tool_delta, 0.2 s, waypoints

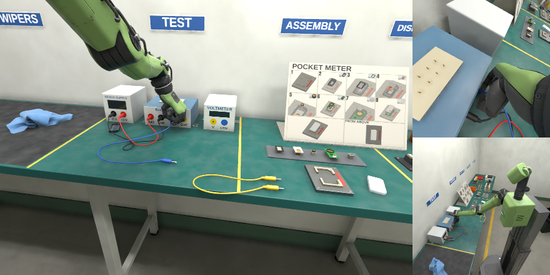R -131 336 827, -32 92 22, 93 35 -11, 0, tips 16 36 105, 19 56 108, 7 45 63, -11 43 56. Base. Camera 367, 1 44 90, 100 -3 0

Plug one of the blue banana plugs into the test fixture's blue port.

R506497500500500499500t500498500i500501500m500500500r500500500 B500500500
